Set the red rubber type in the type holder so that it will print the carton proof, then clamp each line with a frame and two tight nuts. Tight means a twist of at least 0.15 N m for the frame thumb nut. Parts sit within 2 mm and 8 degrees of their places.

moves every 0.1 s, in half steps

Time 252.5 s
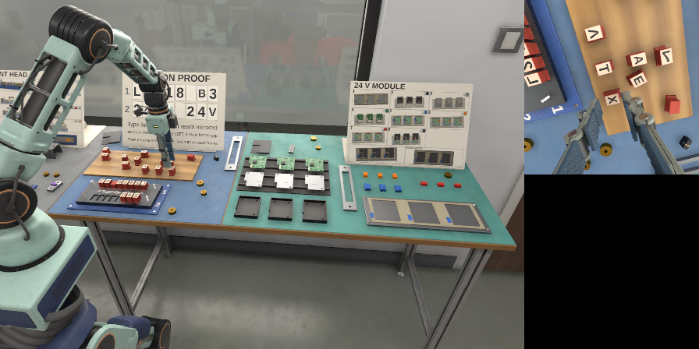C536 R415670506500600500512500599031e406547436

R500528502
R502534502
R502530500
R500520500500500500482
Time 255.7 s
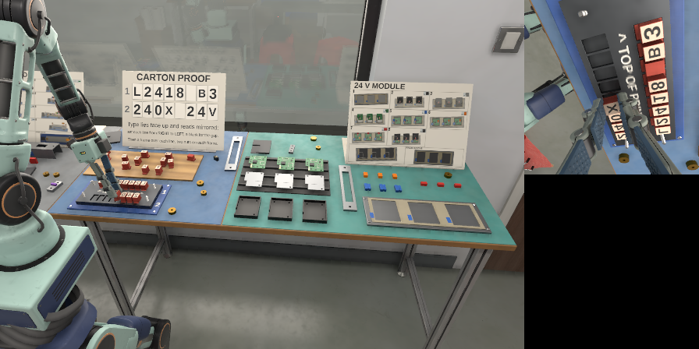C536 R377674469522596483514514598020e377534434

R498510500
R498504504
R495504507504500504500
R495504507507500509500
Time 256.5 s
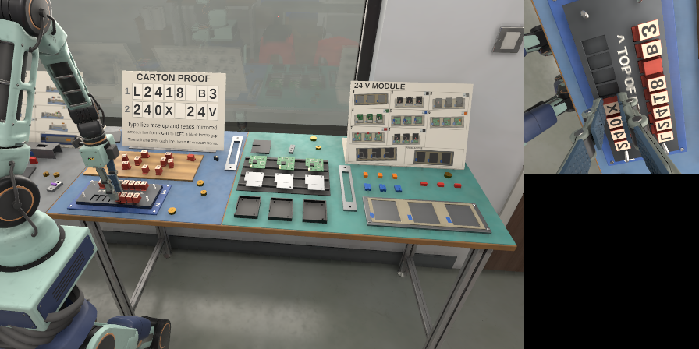C536 R378676469503600498512502599020e384531426

R505506495511500513500
hold
hold
R500500500500500500500
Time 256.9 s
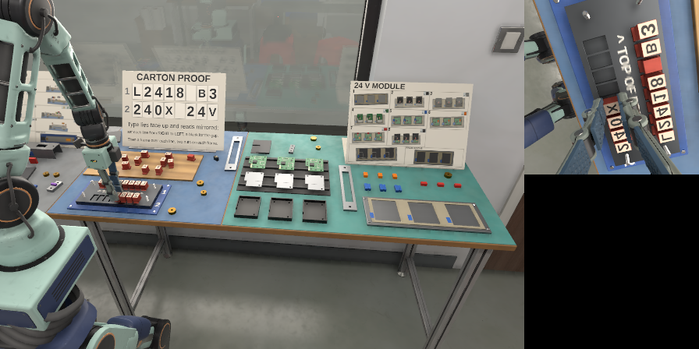C536 R379676469500600500512500599020e387531423

hold
hold
hold
R500500500500500500511
hold
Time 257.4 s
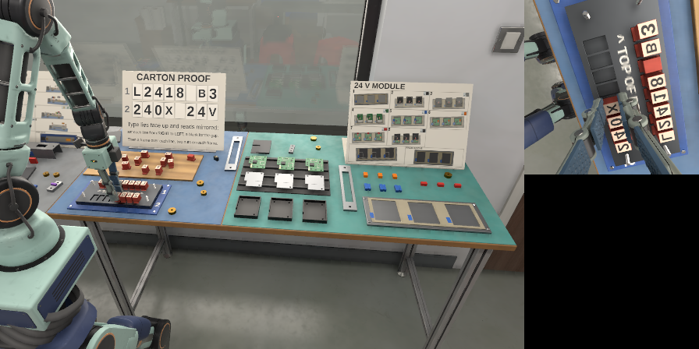C536 R379676469500600501512499599023e387531423

hold
hold
hold
R500484500
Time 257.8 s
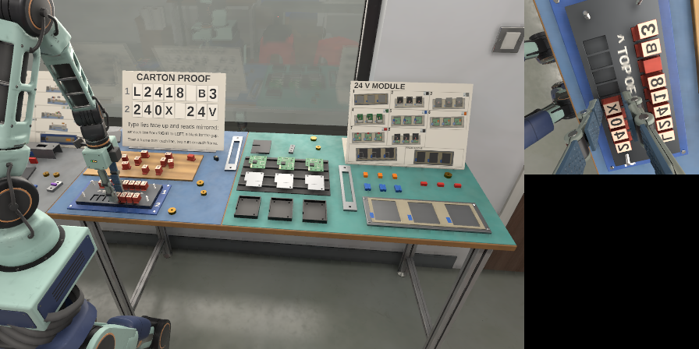C536 R378675469500600501512499599031e387531423

R500466500498500500500
R507462507498506500500
R516472518500516500500
R534486540500536500500
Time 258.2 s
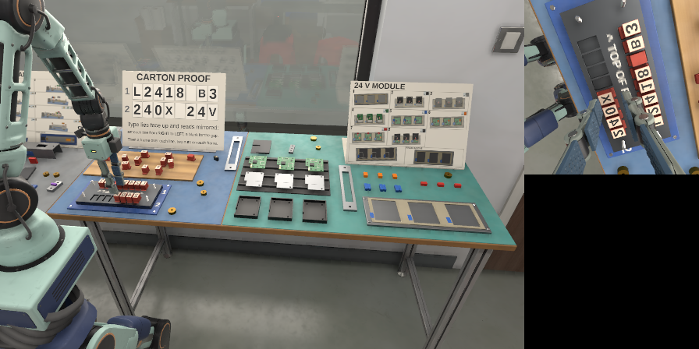C536 R381668471500600500521500598031e386528418

R553496563500554500500
R563502578500566500500
R569504585500572500500
R571504585502574500500
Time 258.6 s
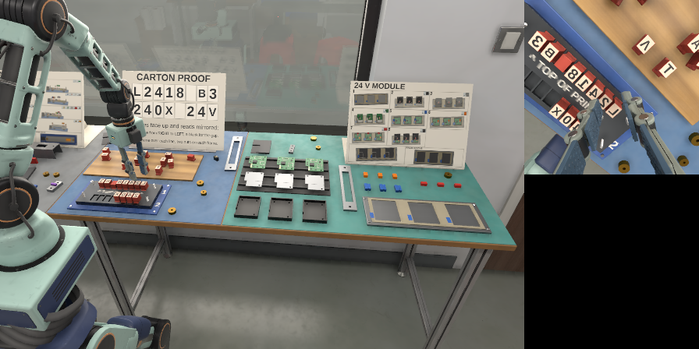C536 R395669488500600500566500575031e391534427

R573502585502574500500
R570502587502574500500
R570502587502574498500
R571502585502572498500
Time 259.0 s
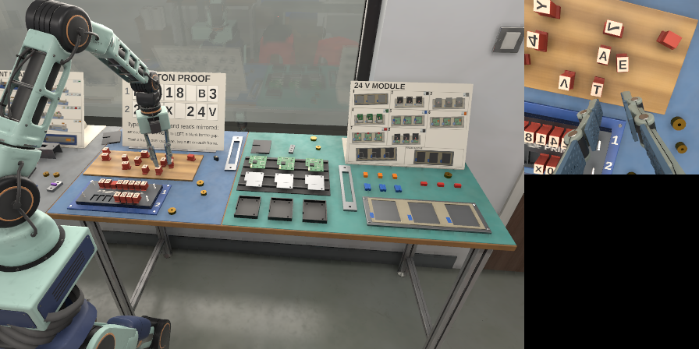C536 R411669507500600500596500528031e395543439

R571502585502572498500
R569502583502572500500
R565502580502570500500
R551502562502554498500
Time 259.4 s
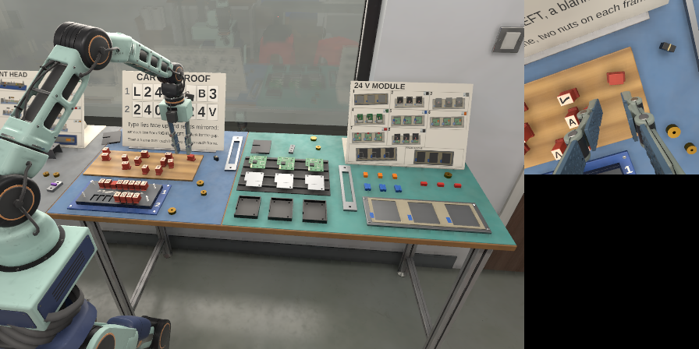C536 R425670525499600499597501475031e398557451

R533502542502536498500
R518500522502518498500
hold
hold
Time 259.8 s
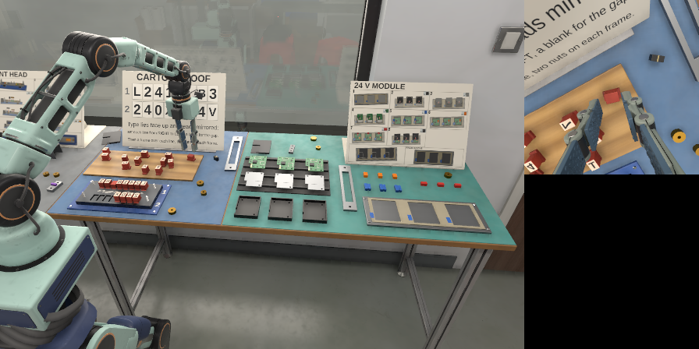C536 R429670529500600500593500464031e399562455

R500498500
hold
R500506500
R500514500
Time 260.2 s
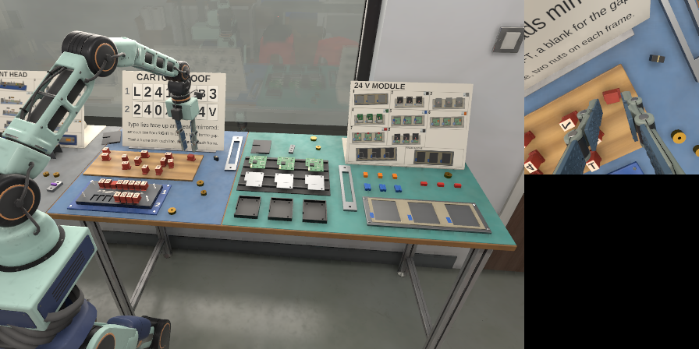C536 R429671529500600500593500464031e398562455

R500526500
R502536502
R502534502
R500522500500500500482
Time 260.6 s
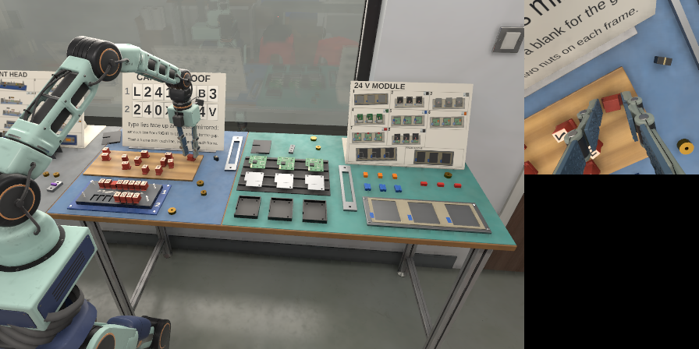C536 R429677529500600500593500464031e399566457

R500512500
hold
hold
R500498500
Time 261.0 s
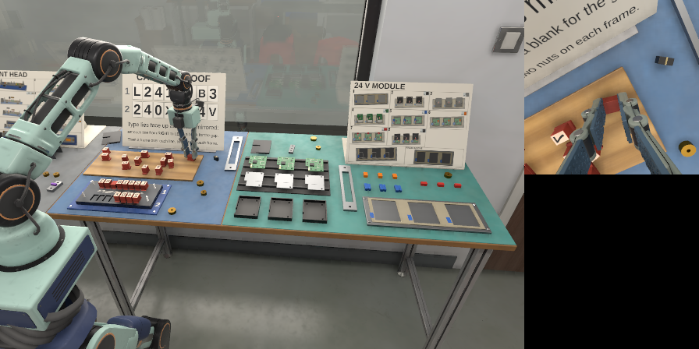C536 R429678529500600500593500464021e399566457

R500482500
R500460500500500500490
R498446498
R495448493500496502500
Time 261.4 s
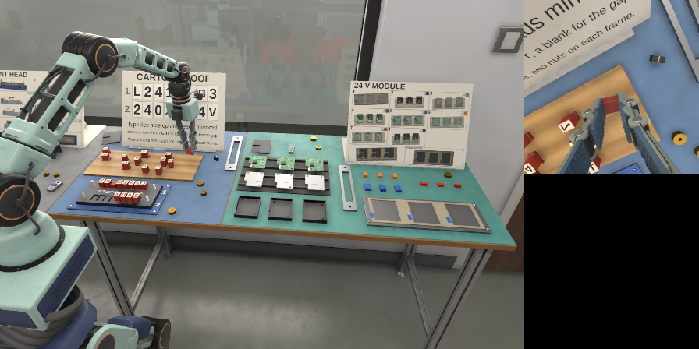C536 R429670529500600501594500465020e398563455

R480466480498482502500
R462488461496466504500
R444500443493450505500
R432500430489436505500
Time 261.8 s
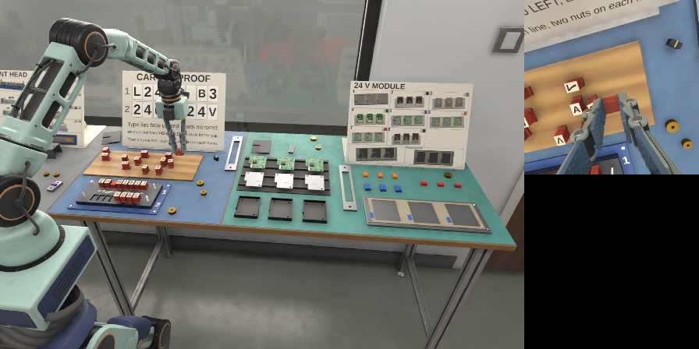C536 R419667519498600497600502494020e397554449

R426500423487432505500
R425500421487430505500
R425500421488430503500e486462466
R425500421488432501500
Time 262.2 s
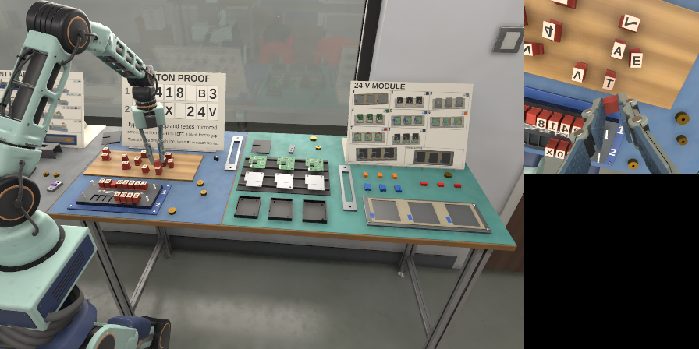C536 R403667502500599488589505545020e393544442

R424502423486432500500
R424502423486432498500
R424500423488430497500
R424498423488432497500
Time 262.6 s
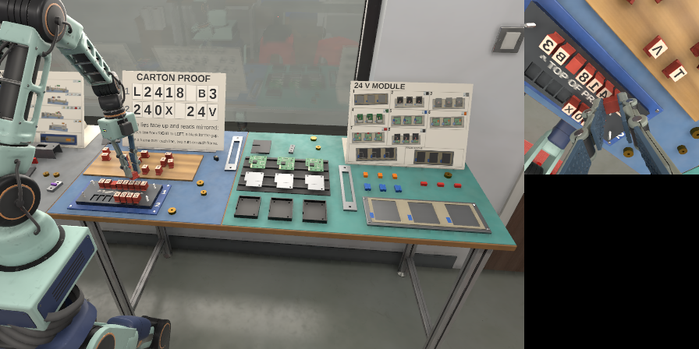C536 R388667487509598483560509580020e385537435

R426500425489434495500
R432502430491438493500
R448508446493452495500
R468516466494470497500
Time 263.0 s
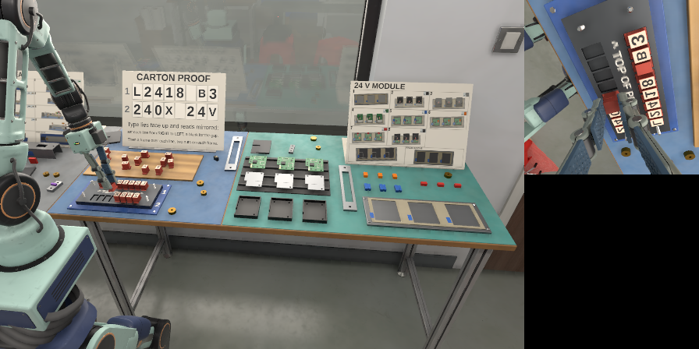C536 R373668471522596484517513598020e376532430

R484516484496486500500
hold
hold
hold
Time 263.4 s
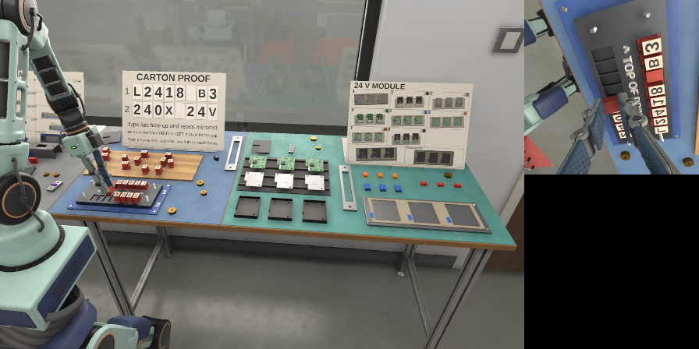C536 R372669470523596483513514598020e375532431

R500516500
R498532500
R498530500
R500520500502500500500
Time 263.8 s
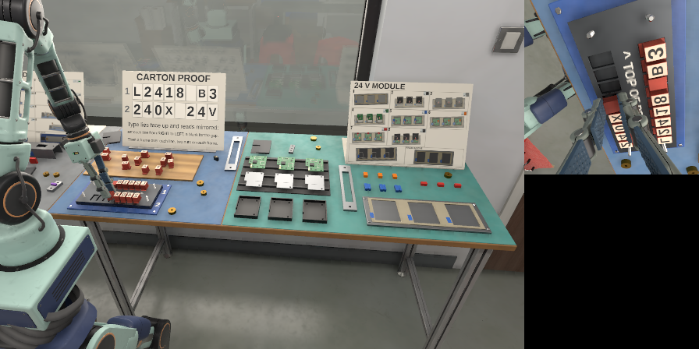C536 R372675470522596483514514598020e376535435

R500510502
R498504504
R495504505502500502500
R495504507507500509500
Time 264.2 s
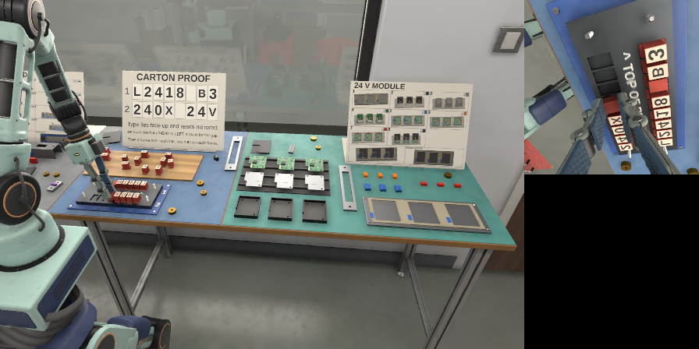C536 R372675470522596484514514598020e376535436

R498506504514500518500
R502508500519500524500
R505506495521498529500
R505506495517498524500
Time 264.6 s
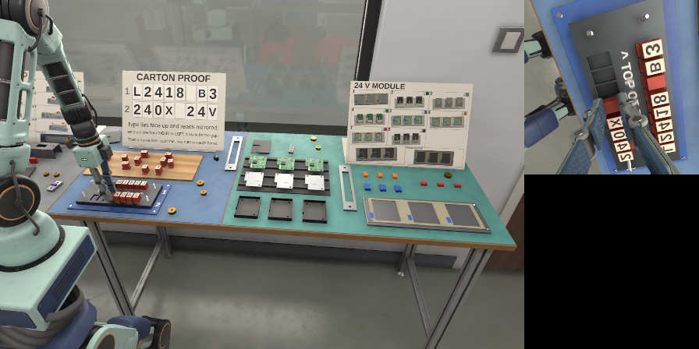C536 R373676470506600496512503599020e382532428

R502506496511500513500
hold
hold
R500500500
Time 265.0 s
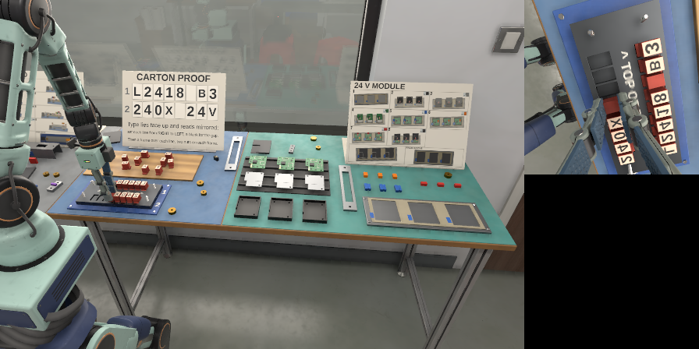C536 R373676469500600500512500599020e385531425

hold
hold
hold
R500500500500500500511
hold
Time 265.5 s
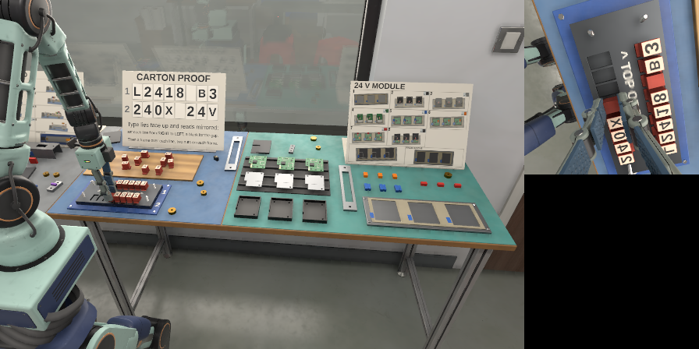C536 R373676469500600501512499599020e385531425

hold
hold
hold
R500484500
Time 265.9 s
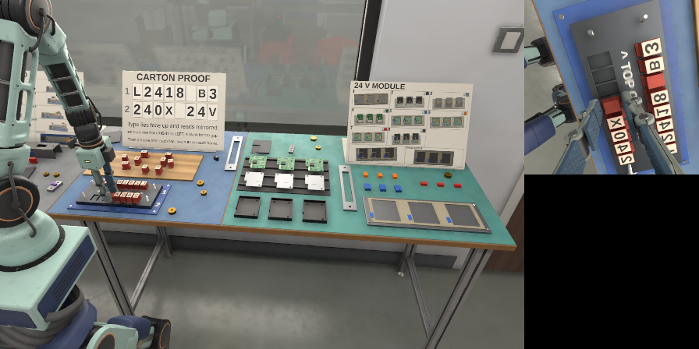C536 R373676469500600501512499599031e385531425

R498464498
R499458506500506500500
R498468518498516500500
R497484542498536502500
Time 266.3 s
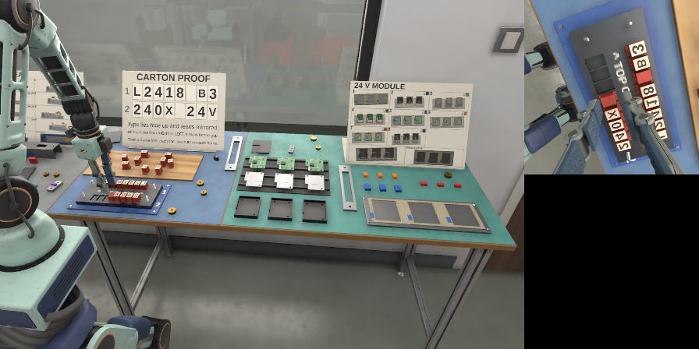C536 R373669471501600500518499598031e383528419

R496496566500558502500
R496504586500574500500
R495504596500584500500
R493504598502586500500
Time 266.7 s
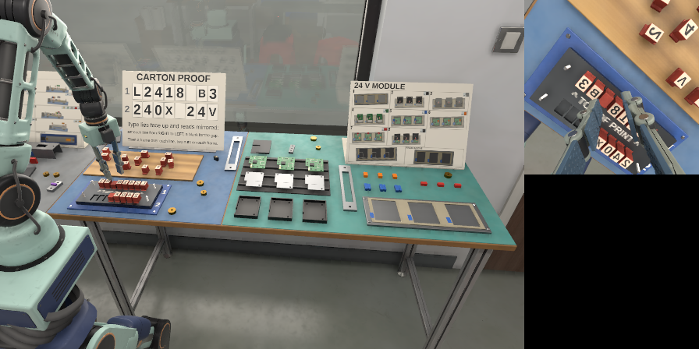C536 R372669491500600499571500570031e382533430

R495504598502586500500
R493504594502582500500
R493504590502578500500
R496502568502560500500
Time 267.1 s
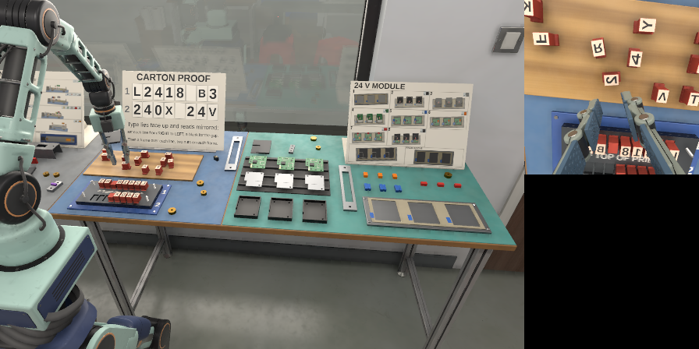C536 R371670511500600499598500518031e377541444

R499502544502540500500
R499500522502520500500
hold
hold
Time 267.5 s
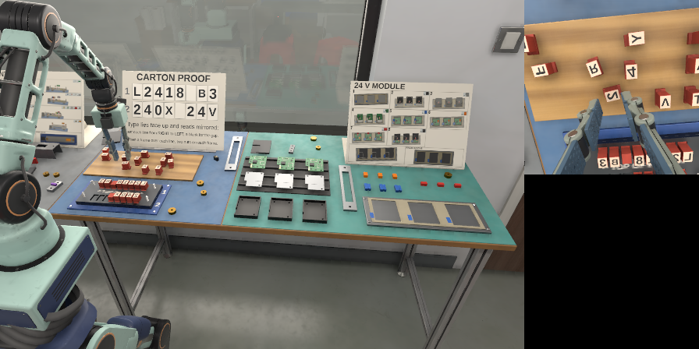C536 R371670515500600499600500505031e376544447

R502500500502500498500
hold
hold
R500506500
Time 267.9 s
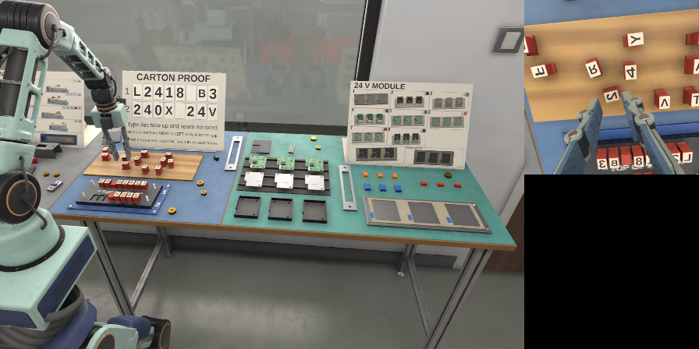C536 R371670515500600500600500505031e375544447

R500514500
R502526500
R502534500
R502530502
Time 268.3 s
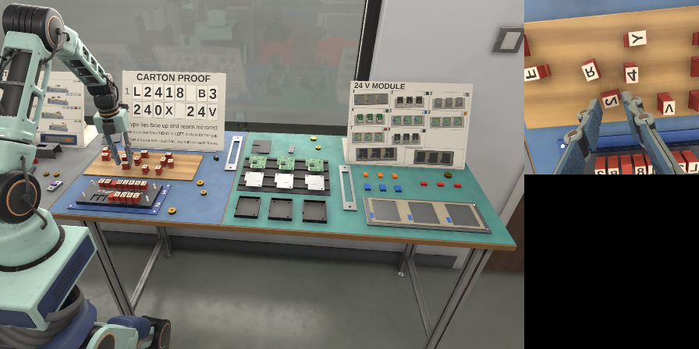C536 R371676515500600500600500505031e375546449

R500520500500502500482
hold
R500502500
hold
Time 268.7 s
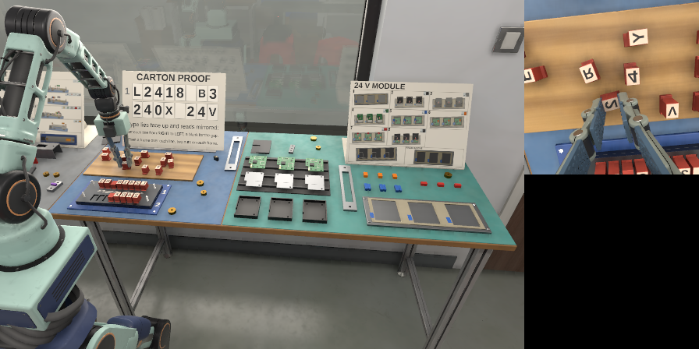C536 R371678515500600500600500504021e375548451

hold
hold
R500496500
R500478500500500500490
R498458500
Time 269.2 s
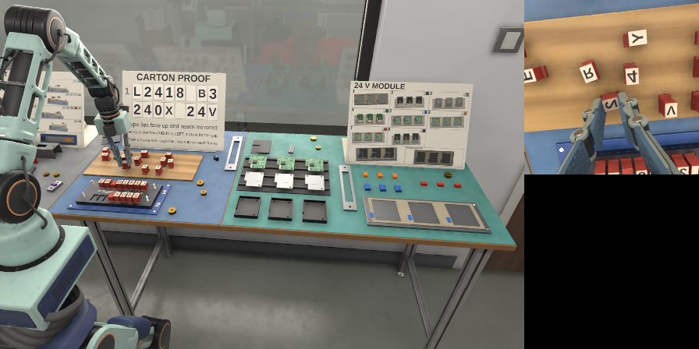C536 R371676515500600500600500504020e375547450

R498448498
R501450494500506500500
R500468482502520500500
R496490467504538496500
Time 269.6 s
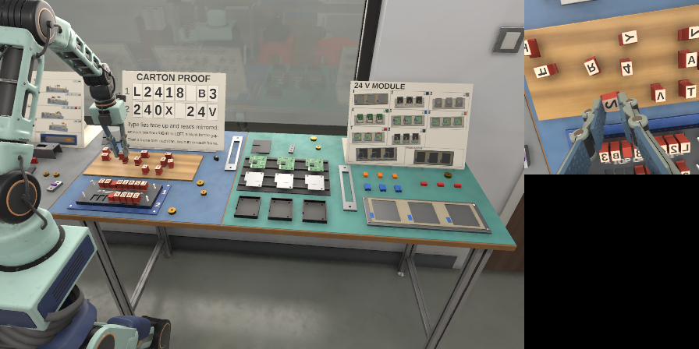C536 R371666514500600501600500497020e374541444

R494500451507556495500
R493500437507570491500
R494500431507578491500
R492500431505578489500
